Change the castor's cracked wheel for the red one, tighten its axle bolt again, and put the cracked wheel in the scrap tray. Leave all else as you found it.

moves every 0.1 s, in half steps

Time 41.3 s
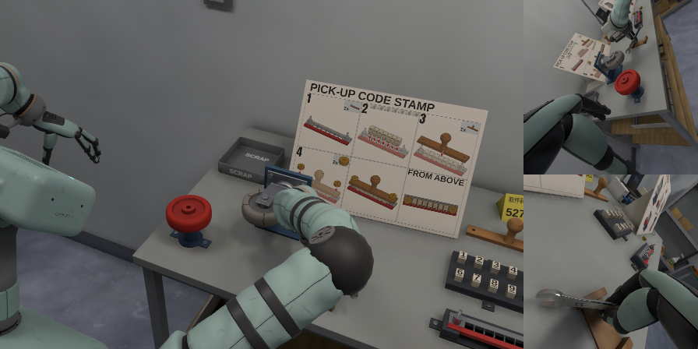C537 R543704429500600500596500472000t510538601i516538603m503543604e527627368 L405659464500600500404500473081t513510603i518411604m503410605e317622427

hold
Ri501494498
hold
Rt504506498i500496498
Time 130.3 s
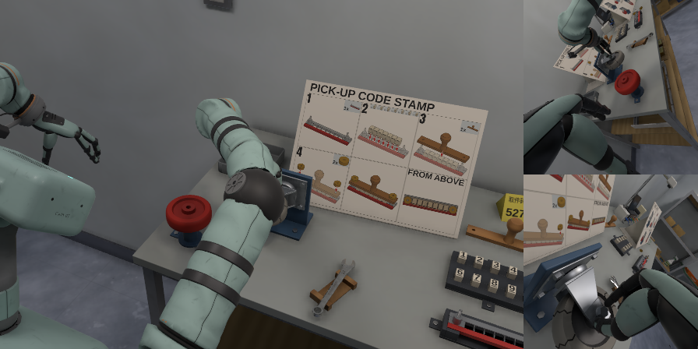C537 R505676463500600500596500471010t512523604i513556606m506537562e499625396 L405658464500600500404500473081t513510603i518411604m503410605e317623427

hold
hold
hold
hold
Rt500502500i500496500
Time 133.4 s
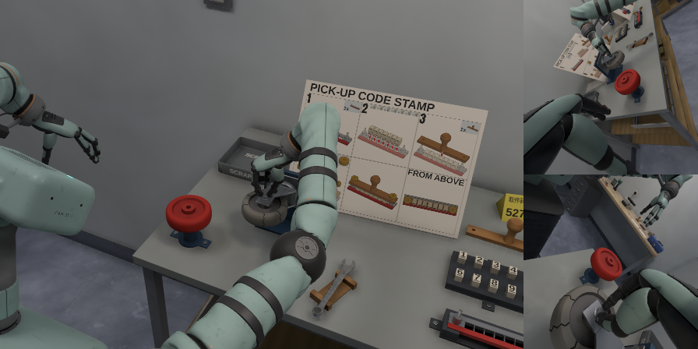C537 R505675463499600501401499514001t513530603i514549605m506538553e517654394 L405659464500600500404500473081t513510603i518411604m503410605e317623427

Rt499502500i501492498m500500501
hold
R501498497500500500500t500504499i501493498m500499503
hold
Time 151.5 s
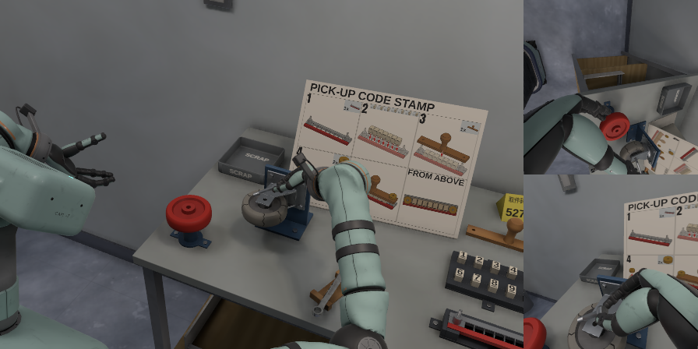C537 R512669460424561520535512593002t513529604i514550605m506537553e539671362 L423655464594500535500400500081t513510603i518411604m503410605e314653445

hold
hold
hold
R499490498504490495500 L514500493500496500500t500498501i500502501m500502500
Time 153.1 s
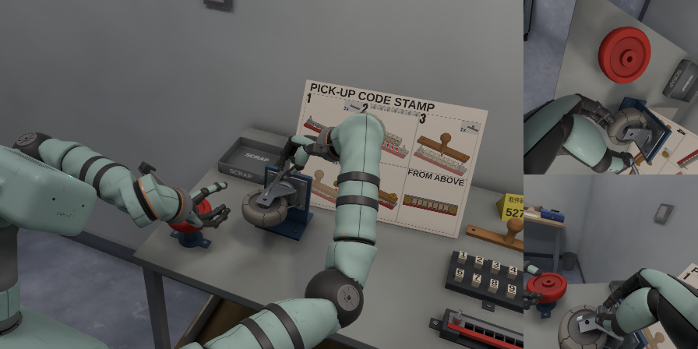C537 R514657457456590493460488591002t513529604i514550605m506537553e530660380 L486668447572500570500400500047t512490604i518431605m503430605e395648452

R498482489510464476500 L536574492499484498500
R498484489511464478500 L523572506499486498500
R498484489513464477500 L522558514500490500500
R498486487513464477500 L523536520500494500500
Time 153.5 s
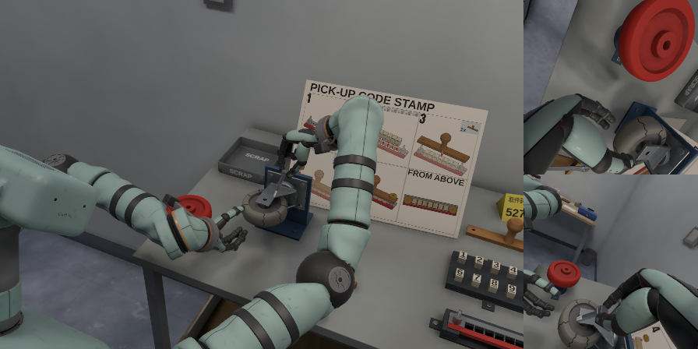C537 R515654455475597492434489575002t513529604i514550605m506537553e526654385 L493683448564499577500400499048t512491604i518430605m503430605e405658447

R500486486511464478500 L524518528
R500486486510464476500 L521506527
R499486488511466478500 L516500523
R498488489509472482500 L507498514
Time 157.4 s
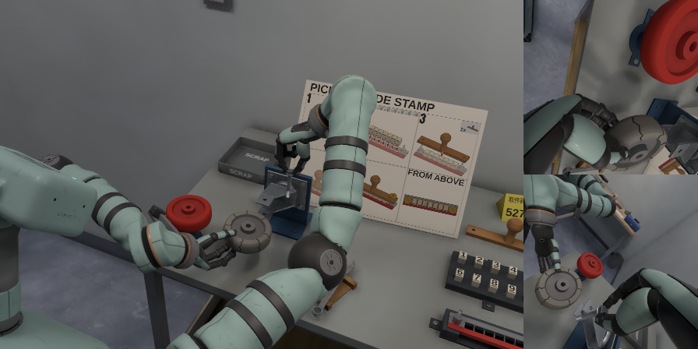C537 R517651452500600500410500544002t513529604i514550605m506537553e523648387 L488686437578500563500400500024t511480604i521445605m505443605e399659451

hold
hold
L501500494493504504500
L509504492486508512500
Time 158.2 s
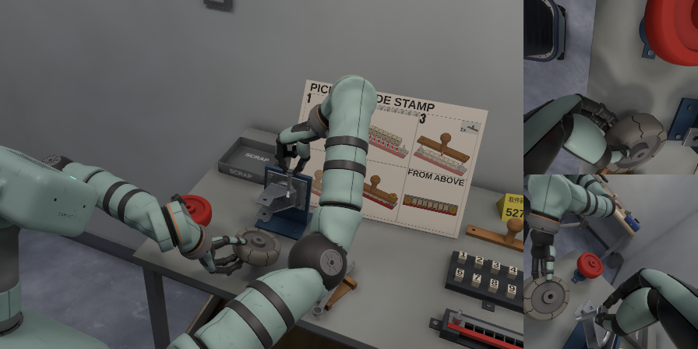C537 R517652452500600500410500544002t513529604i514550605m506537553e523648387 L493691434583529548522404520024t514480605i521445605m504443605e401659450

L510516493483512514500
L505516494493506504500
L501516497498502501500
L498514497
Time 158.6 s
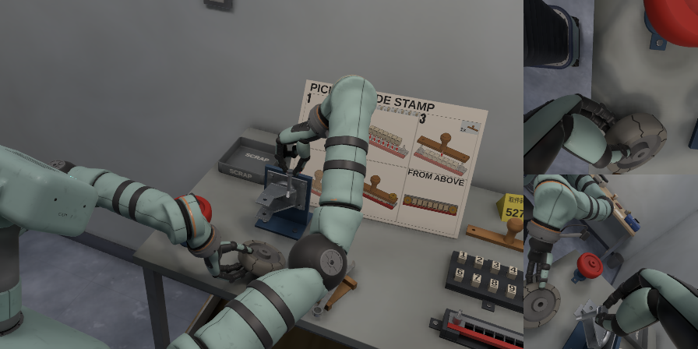C537 R517651452500600500410500544002t513529604i514550605m506537553e523648387 L495696433583539540530408527024t514480605i521445605m504444605e403662449

L496508498
hold
Li495526489
hold
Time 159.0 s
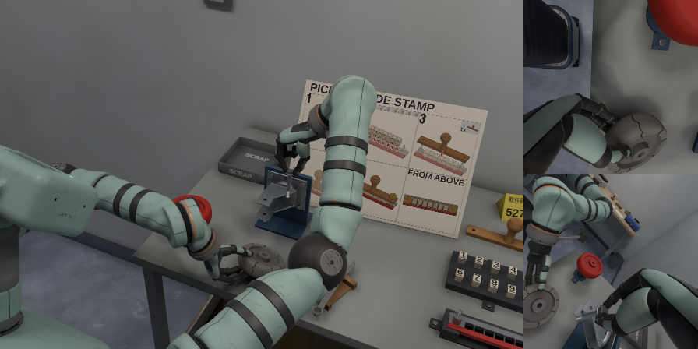C537 R517651452500600500410500544002t513529604i514550605m506537553e523648387 L495697433583538540530408526024t515480605i521445605m504444605e403663449

Lt504470489i496521492m500510496
Lt501489498i499507498m500503499
Lt499501500i502500500m500499500
Lt499501500i501499500m500498500
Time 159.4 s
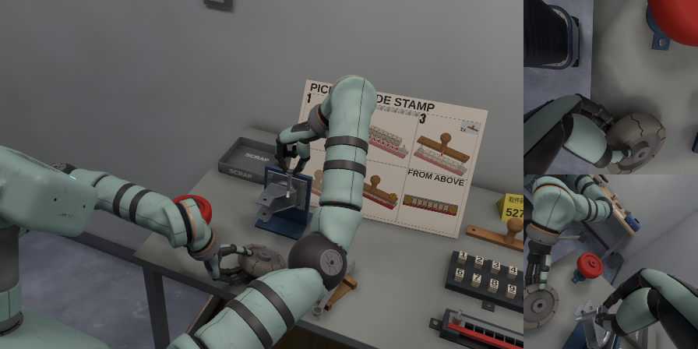C537 R517651452500600500410500544002t513529604i514550605m506537553e523648387 L495697433583538540530408526026t515482605i520443606m504443605e403663449

Lt499501500i502499500m500498500
Lt500502500i501499500m500498500
Lt500505499i501495499m500495499
Lt499508499i500489499m500488499
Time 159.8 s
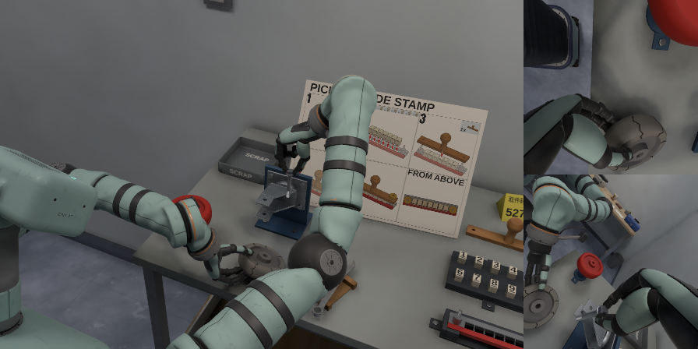C537 R517651452500600500410500544002t513529604i514550605m506537553e523648387 L495697433583538540529408526032t514485605i521440606m504439605e403663449

Lt499508500i498486499m500486500
Lt499505500i497488499m499488500
Lt499502500i496493499
Lt499500500i496498500
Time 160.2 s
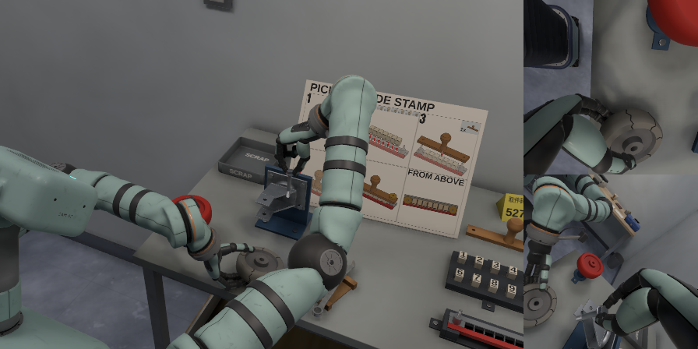C537 R517651452500600500410500544002t513529604i514550605m506537553e523648387 L495697433583538540529408526055t513492604i519425604m503423605e403663449

L496496498i497501500m499500500
L489496495i498503501m500502500
L483496492i499504501m500503500
L479494490i499505500m500505500
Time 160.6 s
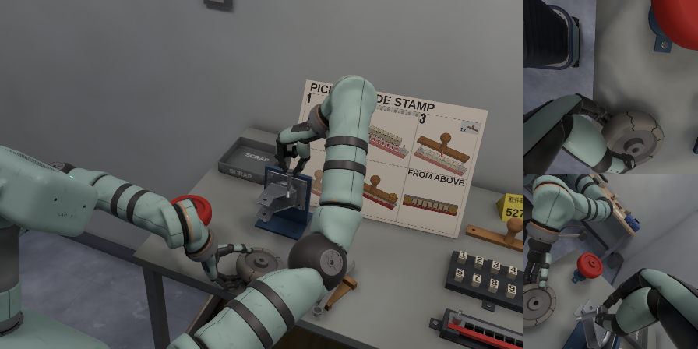C537 R517652452500600500410500544002t513529604i514550605m506537553e523648387 L494697432583538540529408526054t513492605i515425605m503424605e402663450

L478492489i500505500
L474484486i500504500m500503500
L467474486i502502500m500503500
L454468493502504496500
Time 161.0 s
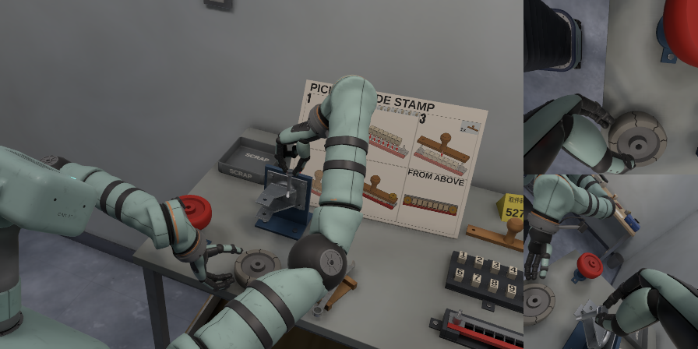C537 R517651452500600500410500544002t513529604i514550605m506537553e523648387 L488694429583538540529408526050t513492605i516430605m503428605e398660452

L438472501504508492500i502500500
L415482517510514486500
L398490531515520480500e377542543
L389496536517524479500e354556534
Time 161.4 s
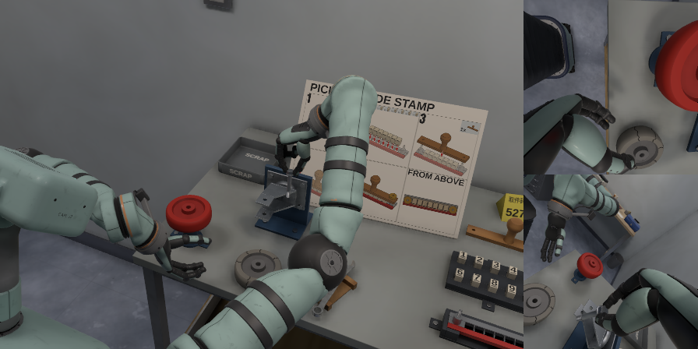C537 R517652452500600500410500544002t513529604i514550605m506537553e523648387 L471690432591526534521404516049t513491605i518430605m503430605e379662459

L389496539516524477500e338556518
L400498549516522477500
L417498559515520480500
L439500570509518484500
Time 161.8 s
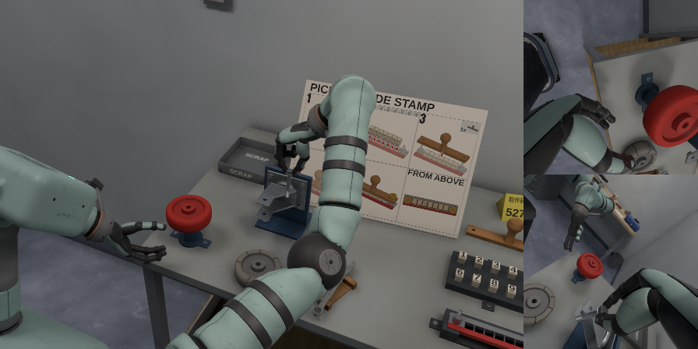C537 R517651452500600500410500544002t513529604i514550605m506537553e523648387 L450689442598507520507400503049t513491605i518430605m503430605e344672460

L462502576505514489500
L485502573503510491500
L503500561502508492500
L521500541
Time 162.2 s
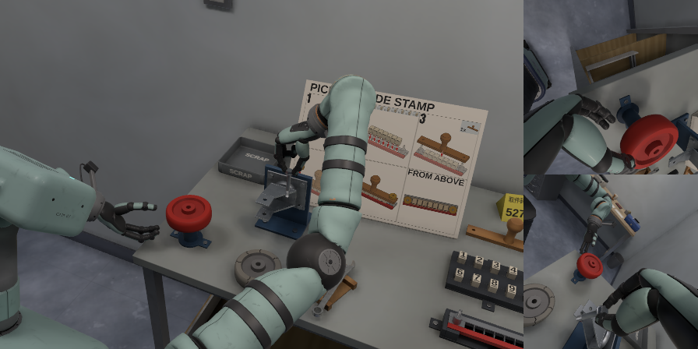C537 R516651452500600500410500544002t513529604i514550605m506537553e523648387 L446690458599500511500400500049t513491605i518430605m503430605e331673455

L532498522
L534498508
L530498501
L516496499
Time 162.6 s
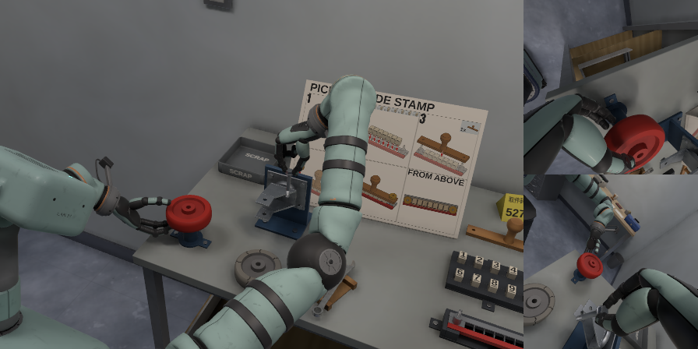C537 R517651452500600500410500544002t513529604i514550605m506537553e523648387 L453690461599499510499400500049t513491605i518430605m503430605e338675457

hold
hold
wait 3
L501498497
hold
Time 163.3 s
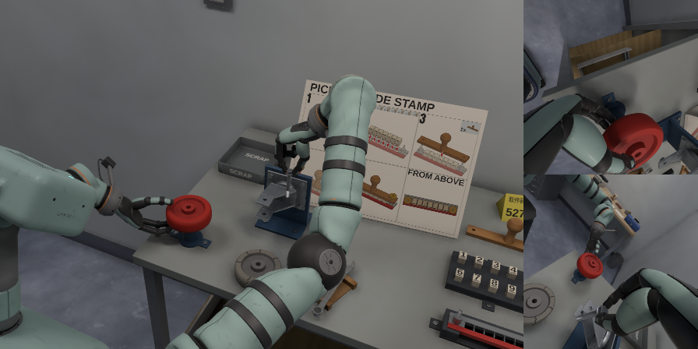C537 R517651452500600500410500544002t513529604i514550605m506537553e523648387 L453690461599499511499400500049t513491605i518430605m503430605e338675458

hold
hold
Lt500495500i500505500m500505500
hold
Li500505500m500505500
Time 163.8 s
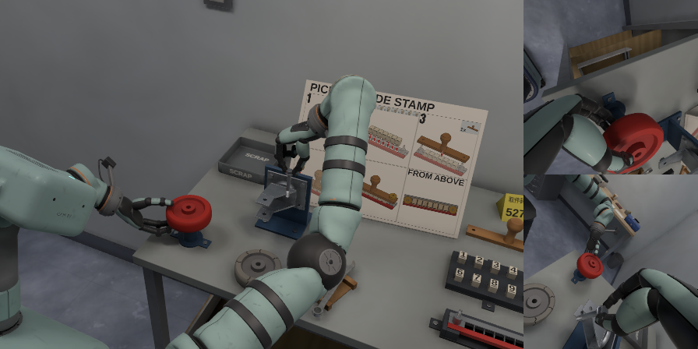C537 R517651452500600500410500544002t513529604i514550605m506537553e523648387 L453690461599499511499400500041t513488605i518435605m503434605e339675458

Lt500496500i500505500m500505500
Lt500496500i500504500m500505500
Lt500496500i500504500m500505500
Lt500496500i500504500m500505500
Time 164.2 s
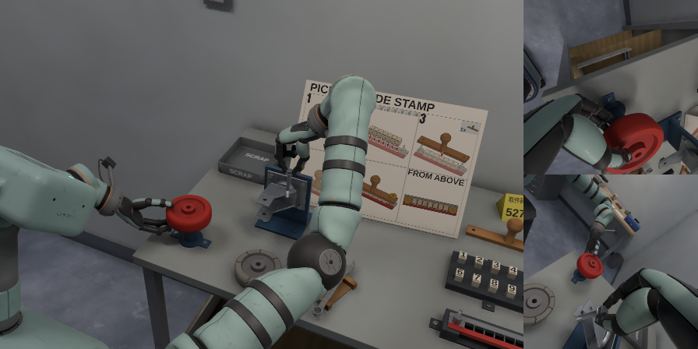C537 R517651452500600500410500544002t513529604i514550605m506537553e523648387 L453690461599499511499400500031t513483605i518439605m503440605e338675458

Lt500496500i500504500m500505500
Lt500495500i500504500m500505500
Lt500499500i500499500m501500500
Lt501485496i500508498m501504498
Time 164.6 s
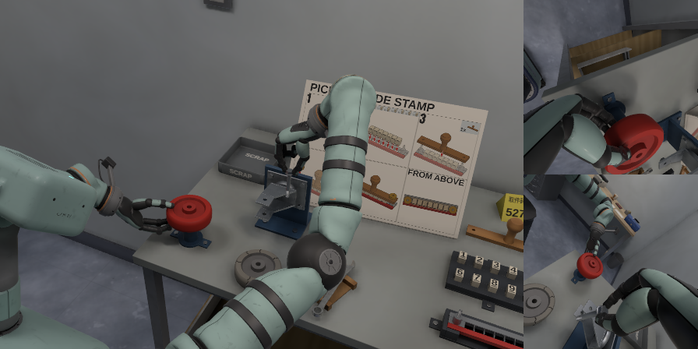C537 R517651452500600500410500544002t513529604i514550605m506537553e523648387 L453690461599499510499400500028t513482605i518441605m503441606e338675458

Lt503472490i499517494m501509496
Lt504464483i499524490m500514494
Lt504466484
L498488497t504466484i500525490m500515494
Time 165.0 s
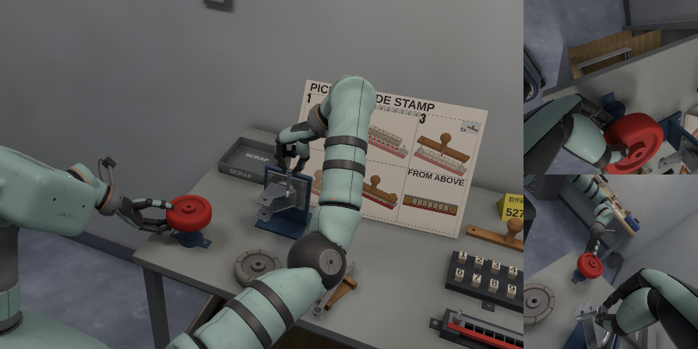C537 R517651452500600500410500544002t513529604i514550605m506537553e523648387 L453690461599500511499400500024t513478604i516442605m503442605e339675458

L498474497
L501460497t503466484m501514495
L502452496
L517460489500494500500
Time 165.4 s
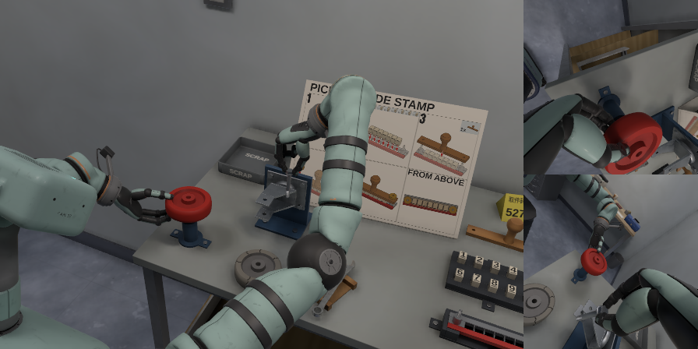C537 R517651452500600500410500544002t513529604i514550605m506537553e523648387 L454682461599500511500400500023t514478604i516442605m503442605e339671458

L539478479500482500500
L555490470500474500500
L561494466502470499500
L557500466502474499500
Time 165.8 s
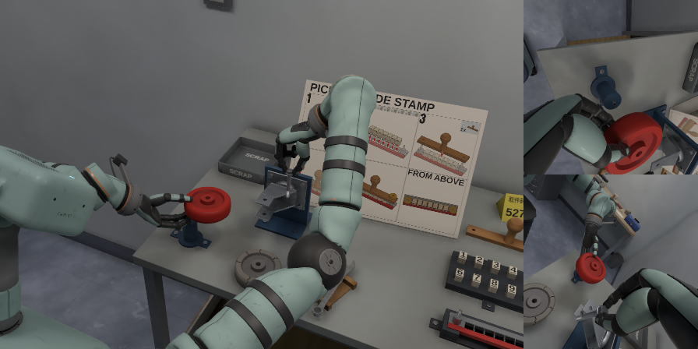C537 R517652452500600500410500544002t513529604i514550605m506537553e523648387 L466681456595500530500400500023t514478604i516442605m503442605e355669461

L550506471501484497500
L538512477499492498500e557522495
L528516484500496500500t501466484
L517512489
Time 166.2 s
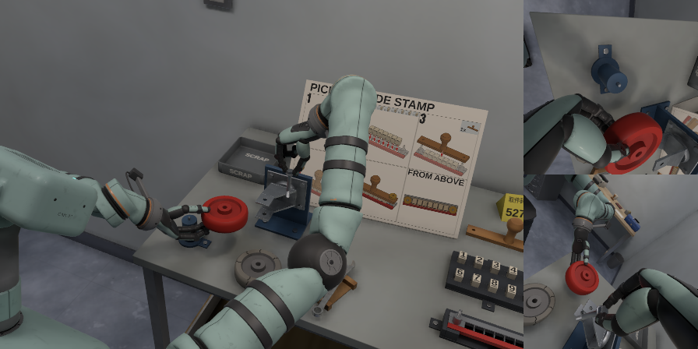C537 R517651452500600500410500544002t513529604i514550605m506537553e523648387 L475685452593500536500400500024t513478604i516442605m503442605e369672461

L505502494
hold
hold
hold
hold
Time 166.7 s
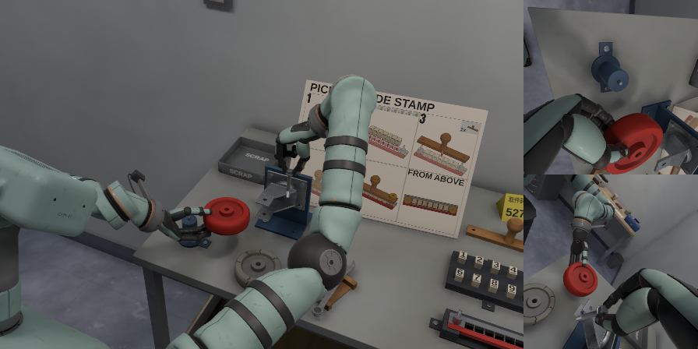C537 R517651452500600500410500544002t513529604i514550605m506537553e523648387 L475685452593500535500400500024t513478604i516442605m503442605e370672461

Lt506466484
hold
hold
Lt503466484
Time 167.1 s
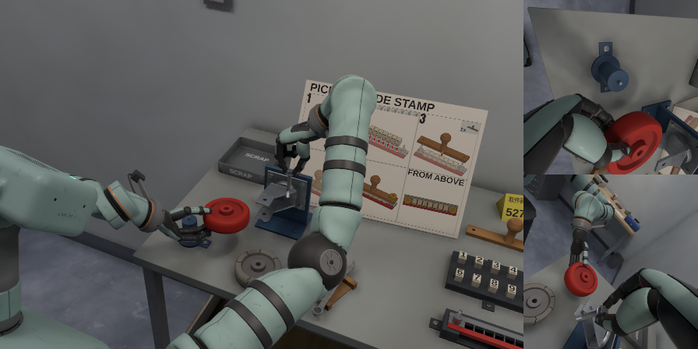C537 R517651452500600500410500544002t513529604i514550605m506537553e523648387 L475685452593500535500400500023t516479604i516442605m503443605e370672461

Lt500466485
Lt499466484
hold
hold
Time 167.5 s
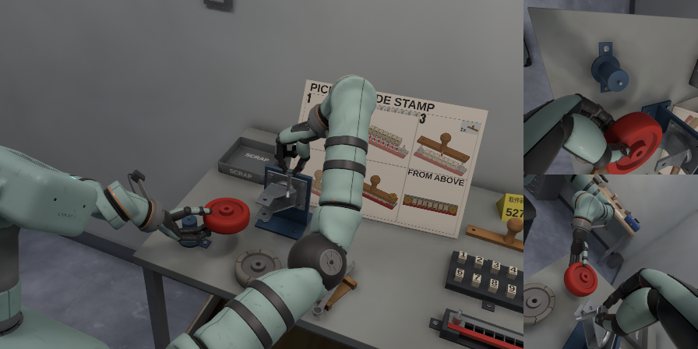C537 R517651452500600500410500544002t513529604i514550605m506537553e523648387 L475685452593500535500400500023t514479604i516442605m503443605e370672461

hold
L504498499508500497500
L514500503512500497500
L521502505512500497500
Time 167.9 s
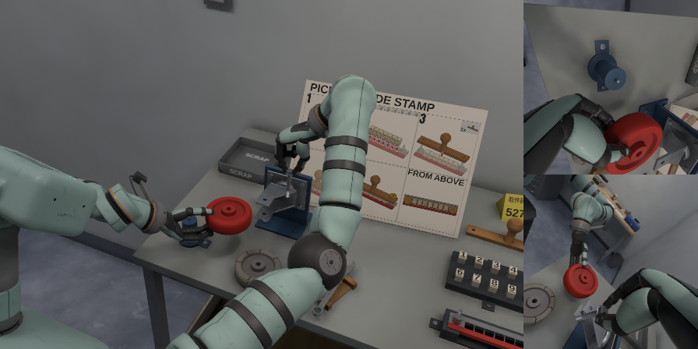C537 R517651452500600500410500544002t513529604i514550605m506537553e523648387 L477685452594497535499400495023t514478604i516442605m503443605e371673460

L522500507511500498500
L524498508
L527496508
L524496508
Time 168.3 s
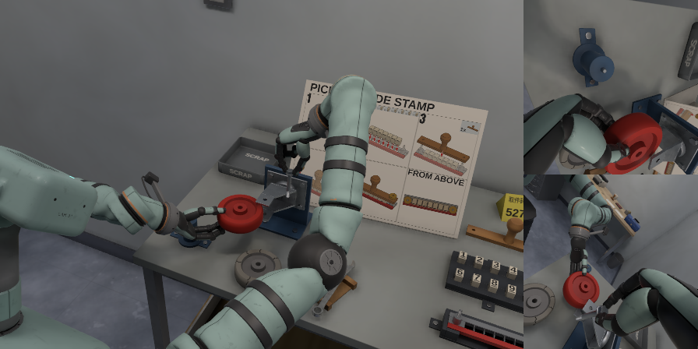C537 R517651452500600500410500544002t513529604i514550605m506537553e523648387 L483686454594495535498400491023t514478604i516442605m503443605e376674459

L519494507
L509494503
L500496500
hold
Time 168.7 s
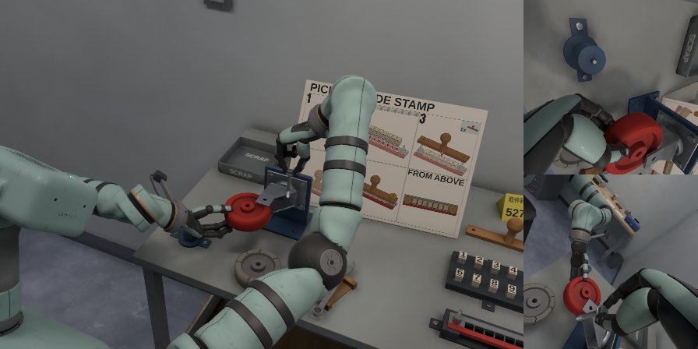C537 R517651452500600500410500544002t513529604i514550605m506537553e523648387 L486686455594495535498400491023t514478604i516442605m503443605e379674459

hold
hold
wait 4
L498494501499500498500
L502494503496500498500
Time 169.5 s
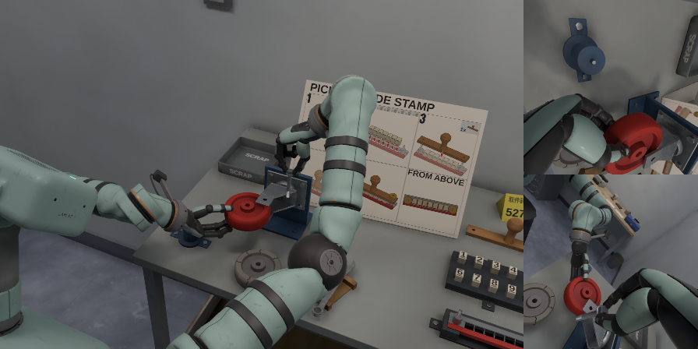C537 R517651452500600500410500544002t513529604i514550605m506537553e523648387 L486685456593495535498400492023t514478604i516442605m503443605e378674459

L505494504494500499500
L507496503
L508496502
L511496502
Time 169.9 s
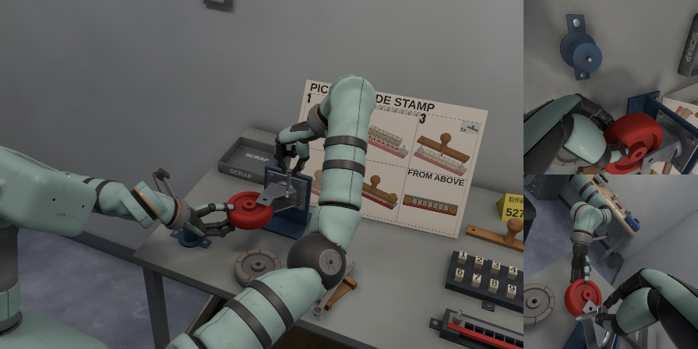C537 R516651452500600500410500544002t513529604i514550605m506537553e523648387 L487686457593496535498400494023t513478604i516442605m503442605e379674459

L514496503
L499496498
hold
hold
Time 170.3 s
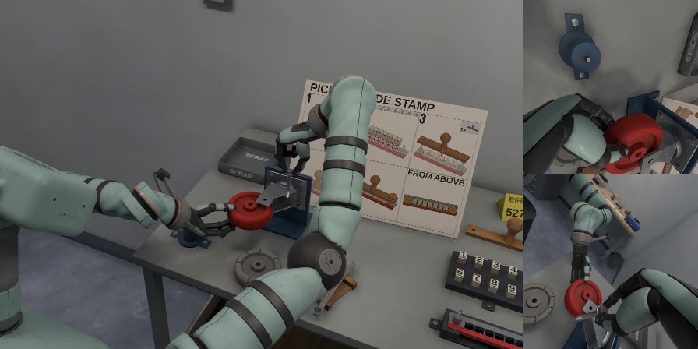C537 R517652452500600500410500544002t513529604i514550605m506537553e523648387 L488686457593496535498400494024t513478604i516442605m503442605e379674459

hold
hold
hold
L496494498
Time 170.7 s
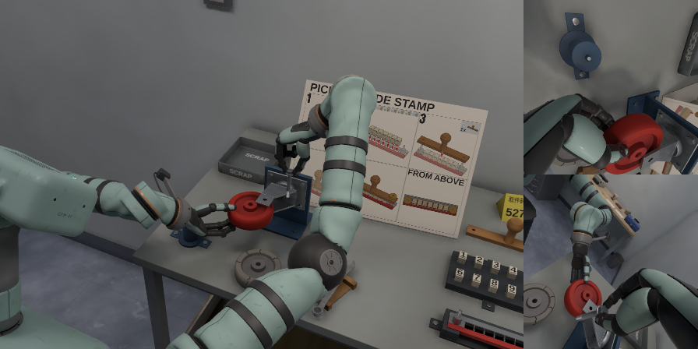C537 R517651452500600500410500544002t513529604i514550605m506537553e523648387 L488686457593496535498400494024t513478604i516442605m503442605e379674459

L495494496497500499500
L491492494494498499500
L494492495494498499500
L499494498
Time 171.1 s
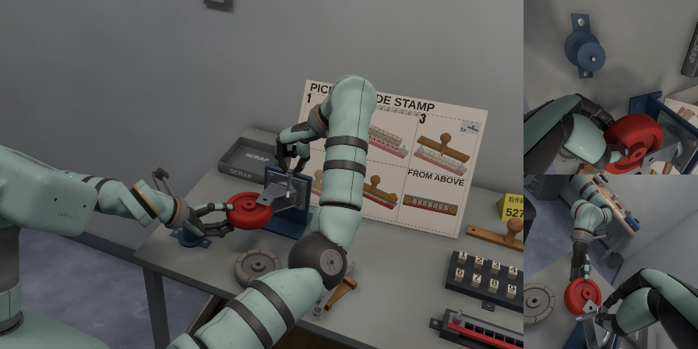C537 R517651452500600500410500544002t513529604i514550605m506537553e523648387 L487685456593497536498400497024t513478604i516442605m503442605e379673459

L506496501
L507496503
L509496503
L515496504
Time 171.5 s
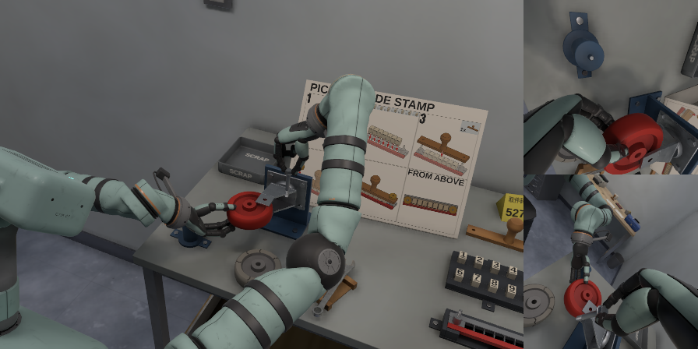C537 R516651452500600500410500544002t513529604i514550605m506537553e523648387 L487685456593497536498400497023t512478604i516442605m503442605e380673459

L502498499
L499496498
hold
hold
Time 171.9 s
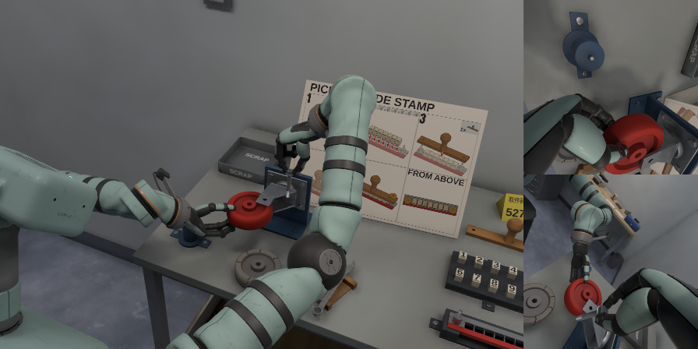C537 R517651452500600500410500544002t513529604i514550605m506537553e523648387 L487685456593497536498400497023t512478604i517442605m503442605e379673459

L502494499
hold
hold
L502494499498502501500
L502494499497502502500
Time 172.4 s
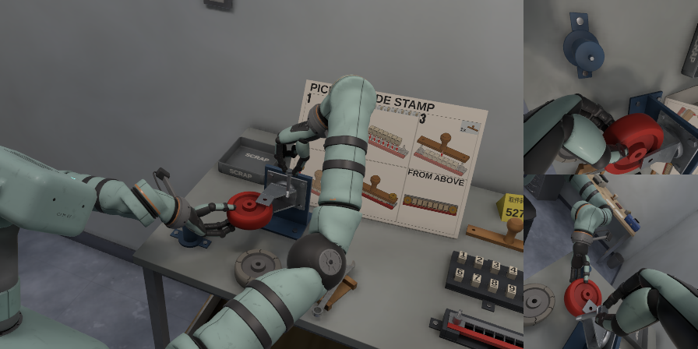C537 R517651452500600500410500544002t513529604i514550605m506537553e523648387 L487685456593497536498400498024t512478604i517442605m503442605e379673459

L506494501497502502500
L511496502
L514496503
L518496505
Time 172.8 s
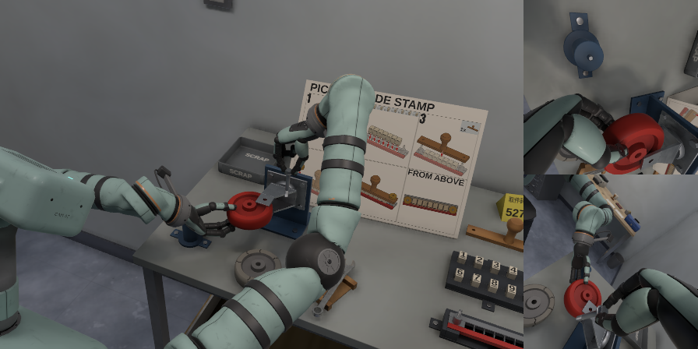C537 R516651452500600500410500544002t513529604i514550605m506537553e523648387 L488685456594499535499400500023t512478604i517442605m503441605e380673459

L522494507
L501496497
Lt507468485
Lt508467485
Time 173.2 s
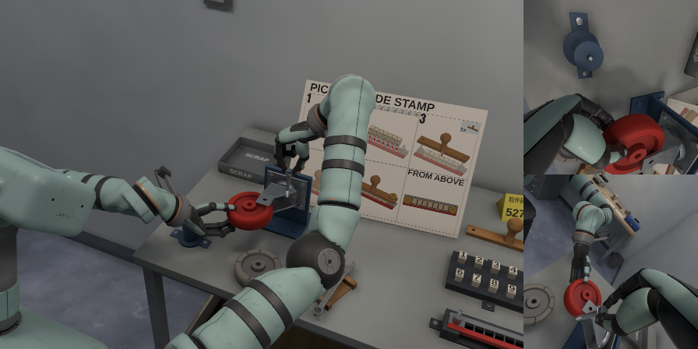C537 R517652452500600500410500544002t513529604i514550605m506537553e523648387 L488686456594499535499400500024t512478604i517442605m503441605e380673459

hold
hold
L503494501t503467485m501513495
L503492501501498502500
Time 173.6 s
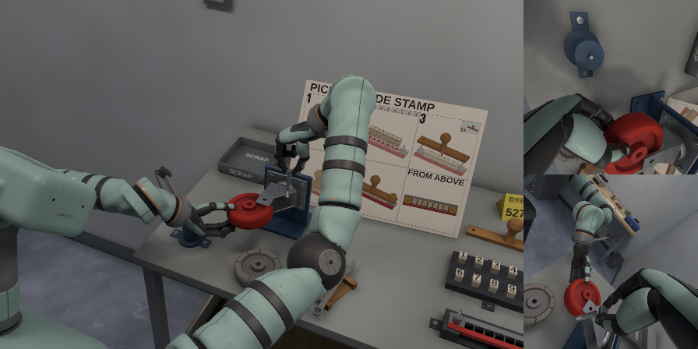C537 R517651452500600500410500544002t513529604i514550605m506537553e523648387 L488686456594499535499400500023t515478604i517442605m503443605e380672459

L500490500506498508500
L502490499505498511500
L504494499
L508496502501500502500
